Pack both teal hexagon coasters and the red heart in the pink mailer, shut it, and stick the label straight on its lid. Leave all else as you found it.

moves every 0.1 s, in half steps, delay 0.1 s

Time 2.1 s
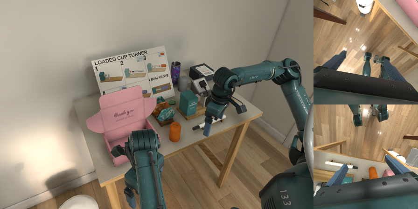C540 R556645389500600499439499421110e624602421 L493649326499600500561500579110e510608255

hold
B504502501
B515505503
B530511505
B543515508
B550519510
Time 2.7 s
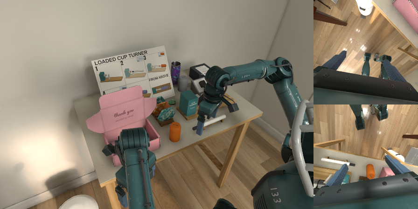C540 R547645391500600499440499420110e617602423 L484648328499600501560500580110e504608256

B553520510
B550518509
B543515508
B532512506
B518507504
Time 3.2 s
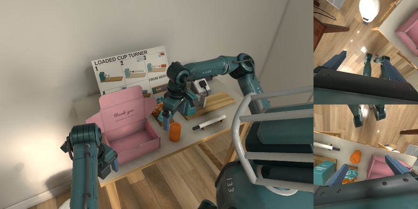C540 R517645397500600499443499418110e585602431 L456649331499600500557500582110e478608260

hold
hold
hold
hold
hold
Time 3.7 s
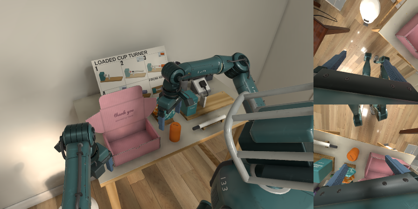C540 R514645397500600499443499418110e580602432 L454648331499600500557500582110e474608260

hold
R500502509499512502460
R502504519498524504460
R504506533496540505460
R504508542495552506460
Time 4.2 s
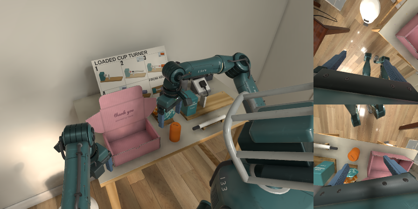C540 R514646400498600498434498425096e581603433 L454649331499600500557500582110e474608260

R504510546494558508460e539506516
R506512547492560507460e541506515
R505510549490562506463e540510515
R504510551490564506500e537512515
R505510549488562506500e535512515
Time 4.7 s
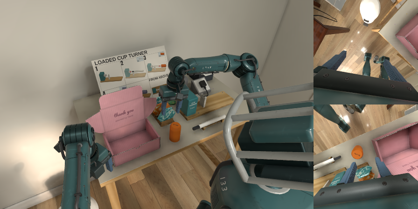C540 R516648413490599494404488473051e591605437 L454649331499600500557500582110e474608260

R507510550488562506500e534512512
R505510549487560505500e532514511
R504510548487560505500e531514510
R504510546485560504500e529514509
R506510547483558503500e527514508
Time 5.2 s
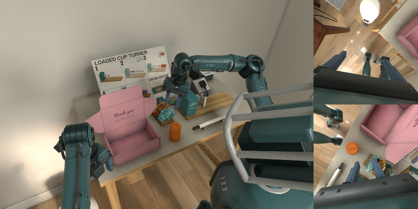C540 R517651426481598490406485532037e600609441 L454649331499600500557500582110e474608260

R505510549483558503500
R505510549481560502500
R505510549479560501500
R506508547480556499500
R505508536485544499500
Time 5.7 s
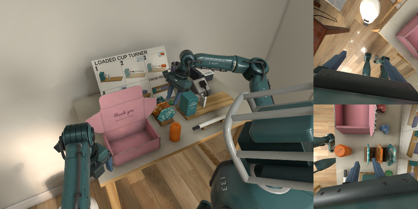C540 R518654439472595485439494579037e607613443 L454649331499600500557500582110e474607260

R502506523491528500500
R501502512496512500500
hold
hold
R498500499502500501500
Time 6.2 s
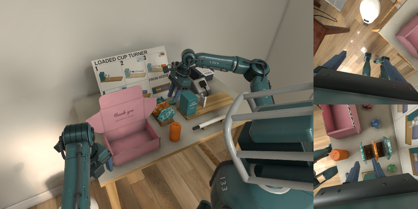C540 R519655444470594484454500589037e609615444 L454649331499600500557500582110e474607260

hold
hold
R499516493e503498499
R498536486500498500500e502504501
R495552482e500512504
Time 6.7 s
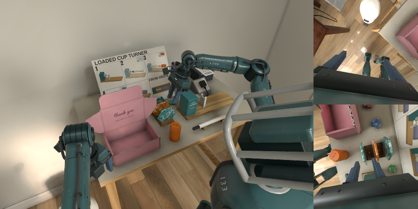C540 R518657443470594485454500589037e609615444 L454648331499600500557500582110e474607261

R493558483500498500500e497516507
R489552486e493512505
R488544492e489508504
R489532495
R493520497
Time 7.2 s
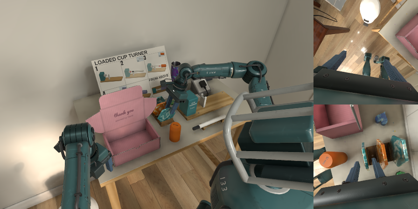C540 R516670439470594484453500588037e608618445 L454649331499600500557500582110e474608261

hold
R500502500
hold
hold
R500500500500500500464
hold
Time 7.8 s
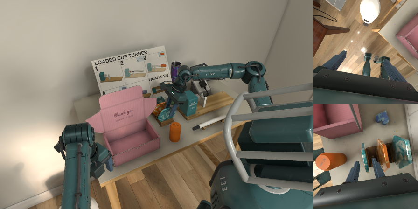C540 R515672439470594484453500588037e607618445 L454649331499600500557500582110e474608261

hold
hold
hold
hold
hold
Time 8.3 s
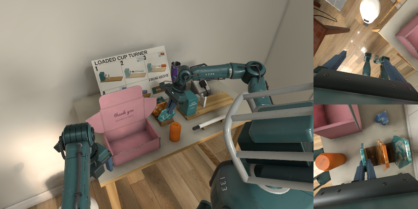C540 R515672439470594484453499588008e607618445 L454649331499600500557500582110e474608261

hold
R503492499
R506478501
R511452505
R518424509
R523410511
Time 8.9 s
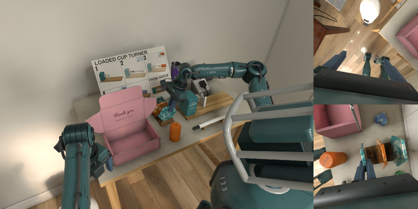C540 R516667440470594484453499588007e608618445 L454649331499600500557500582110e474608261

R523408511500502500500
R516418494497512501500e511472485
R505436462492530503500e515468483
R485462439488546506500
R458486431488556507500
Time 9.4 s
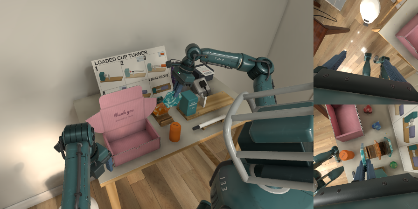C540 R521645438467593485463502593007e612611442 L454649331499600500557500582110e474608261

R437502432485558508500
R430508433483558512500
R429510435481558513500e461458475
R427508434478558514500e453462473
R426508436477558516500e445472476
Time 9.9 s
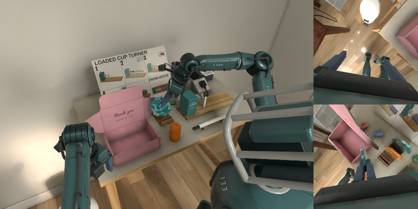C540 R506645420454589493515515598007e605602436 L454648331499600500557500582110e474607261

R427510440475556515500
R424510446473554516500
R422510454473552516500
R420512459471552515500
R417514465469552514500
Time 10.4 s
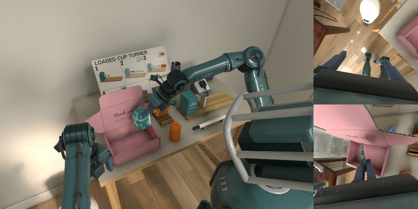C540 R486648404442581500557540572007e588593427 L454649331499600500557500582110e474608261

R427512472473544514500
R448508479481532511500e455496469
R469504490488520507500e474506490
Re489506499
R496500500
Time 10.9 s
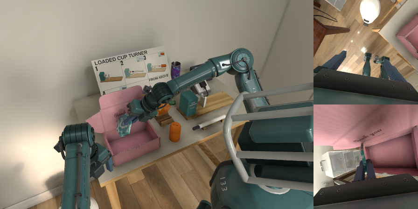C540 R470651397436576506572558538007e574590417 L454649331499600500557500582110e474608261

hold
R500500500
R501514494500498500500
R501540485500496500500
R496566485e476514500
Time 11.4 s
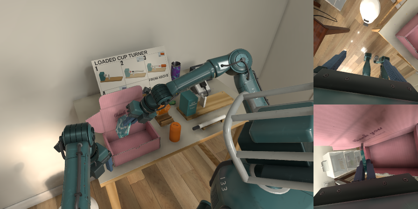C540 R469653396435576505572559538007e573591417 L454648331499600500557500582110e474608261

R490584493e463536518
R487582498e464550529
R493564501e474546527
R498542499e486532520
R500526500e491516509
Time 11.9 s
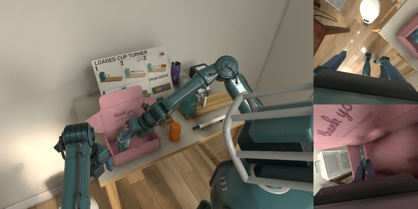C540 R467672395435576505572559538007e565600422 L454649331499600500557500582110e474608261

R500514500e496506503
Re498500499
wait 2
R500500500
R500500500500498500540
R500500500500498500540
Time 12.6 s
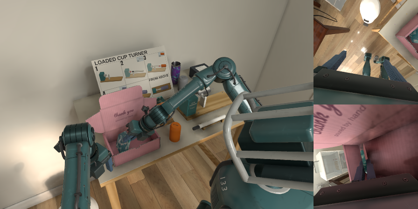C540 R467675395435576505571559538007e564602423 L454649331499600500557500582110e474607261

R500500500500500500540
R500500500500500500540
R500500500500500500540
R500500500500500500540
R500500500500500500535
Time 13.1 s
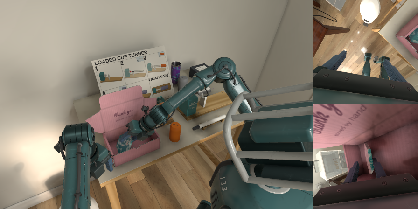C540 R467675395435576504571559539045e564602423 L454649331499600500557500582110e474607260

hold
hold
hold
hold
hold
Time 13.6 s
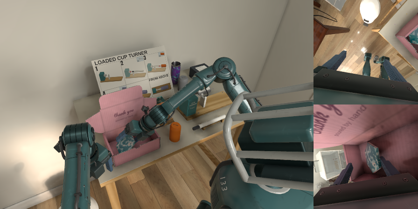C540 R467675395435576504571559539080e564602423 L454649331499600500557500582110e474607260

R500504500
R502510501501500498500
R504518502503500495500
R507526503503500493500e491520509
R514526507505500489500e496522513
R523518513506500487500
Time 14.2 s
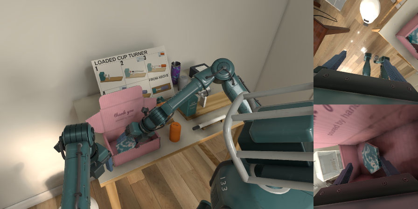C540 R468678395438578505573556540080e563604424 L454649331499600500557500582110e474608260

R524510514507500490500
R521504512506502492500
R512502508503502495500
R505502503
hold
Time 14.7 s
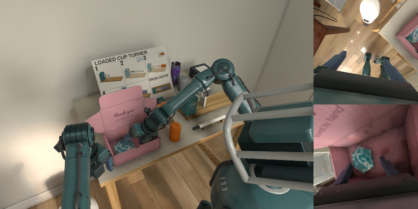C540 R473681398444583510578547542080e564605425 L454648331499600500557500582110e474608261

hold
hold
R500482500500500500460
R501460498500500500460
R502432496500500500460
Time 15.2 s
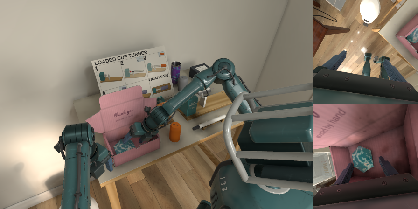C540 R473679398445583509578547541071e564605425 L454649331499600500557500582110e474608261

R505414498501498498500
R521418508504490495500
R541436520508478493500
R571460536512464488500
R595482552515450483500
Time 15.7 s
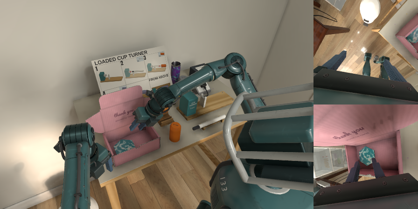C540 R480660401447585507574542553036e574600427 L454649331499600500557500582110e474608261

R599492567518442482500
R590498576519442484500
R575502585519442487500e575542538
R562502594518440491500e564542528
R548502603519440493500
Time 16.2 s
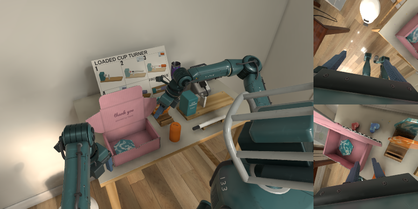C540 R503657421457590496539522589036e598610441 L454648331499600501557500582110e474608260

R539502609520440494500
R524500611518438495500
R511498607515438496500
R499496604515438496500
R491494598515440496500
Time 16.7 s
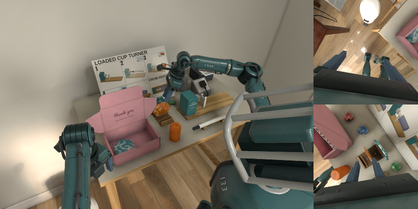C540 R511657450465593488484507598036e604620446 L454648331499600500557500582110e474608261

R490494577512452499500
R491496551509466500500
R495498524504484500500
hold
R500500500502500501500
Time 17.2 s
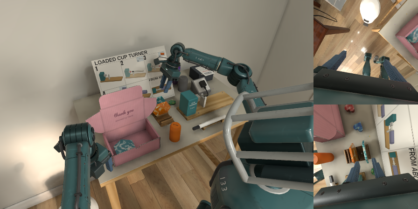C540 R509656465470594483453501588036e593621446 L454649331499600500557500582110e474608261

R500500500
hold
R498504499
R495516497
R490532493e496504503
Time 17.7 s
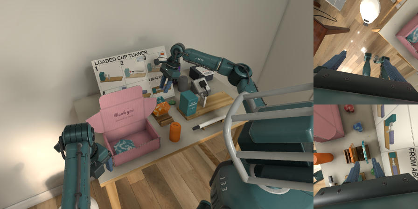C540 R508656464469594484453500588036e593621446 L454648331499600500557500582110e474608261

R485546490500498500500e496508503
R484554488
R485552489
R488542492
R491528496
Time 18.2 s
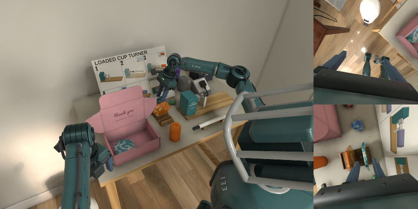C540 R505669462470594484453500588036e592625447 L454649331499600500557500582110e474607261

R493516497
R496508498
hold
hold
hold
R500500500500500500464
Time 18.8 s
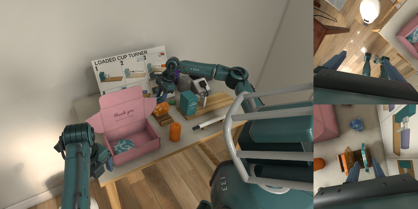C540 R503672461470594484453500588036e591626447 L454649331499600500557500582110e474607261

hold
hold
hold
hold
hold
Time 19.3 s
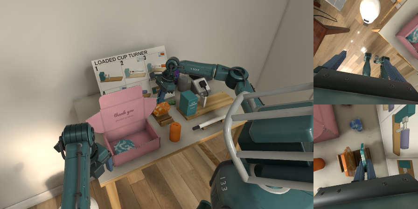C540 R503672461470594484453500588008e591626447 L454649331499600500557500582110e474607260

R504490500
R507476503
R511454505
R516430508
R523412509
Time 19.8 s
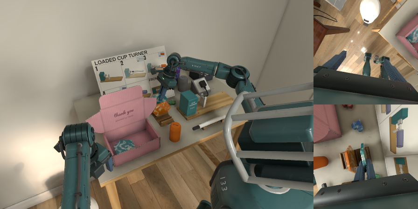C540 R505665462470594484453500588007e592625447 L454649331499600500557500582110e474607261

R525406508500502500500
R526416488497512501500e519464489
R527434457494528504500
R534448430492542507500
R536458411489550510500
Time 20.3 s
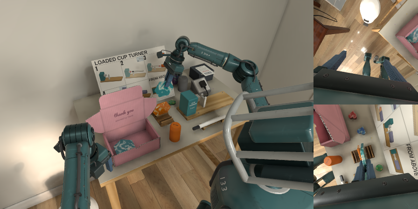C540 R512644457466593486466501594007e598616444 L454649331499600500557500582110e474608261

R535464399484552510500
R529468398482552509500
R513476398482552509500e539484488
R494486397480548508500e514474485
R471496399479544508500e487466485
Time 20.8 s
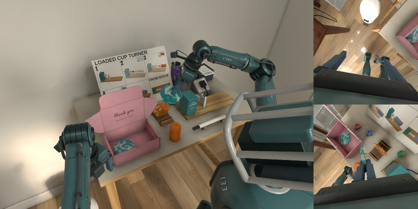C540 R519636430453588494513514598007e615614443 L454648331499600500557500582110e474608261

R451508403478544505500e461460484
R432518414477544507500e445456480
R420526431478544509500
R407532444477546511500
R398540453474548512500
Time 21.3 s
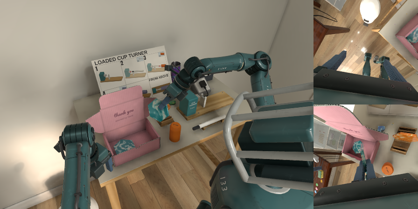C540 R503640408446584497550534580007e604603437 L454648331499600500557500582110e474607261

R393542460473548516500
R395542465474548517500e412476456
R409536472478540514500e423480457
R434524480483528512500
R461512488489516508500
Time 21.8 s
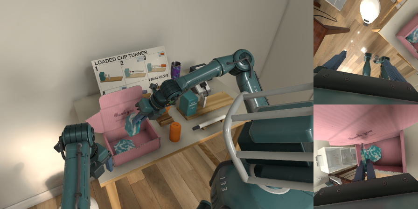C540 R477650397437578503571556544007e581596427 L454649331499600500557500582110e474608261

R484506497
R496500500499502502500
hold
hold
R497514501
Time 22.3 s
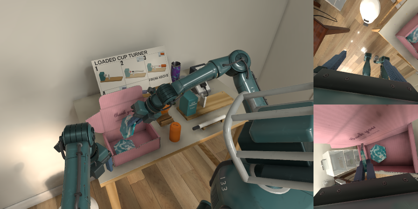C540 R474651397435576504571559538007e576596425 L454649331499600500557500582110e474607261

R495534502
R491562500
R487580498
R489572499
R496554500e480510495
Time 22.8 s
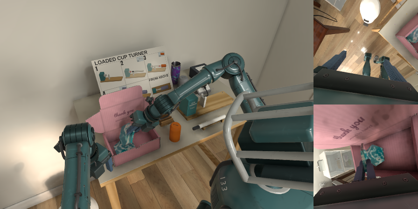C540 R471666397435576504571559538007e572599426 L454649331499600500557500582110e474607260

R500534500
R500518500
R500508500
hold
hold
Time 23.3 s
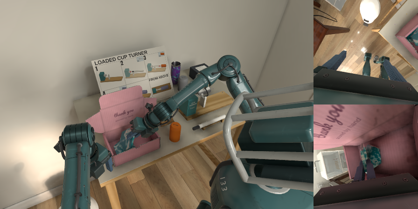C540 R471672397435576504571559538007e568601425 L454648331499600500557500582110e474608261

hold
R500500500500500500540
R500500500500500500540
R500500500500500500540
R500500500500500500540
R500500500500500500540
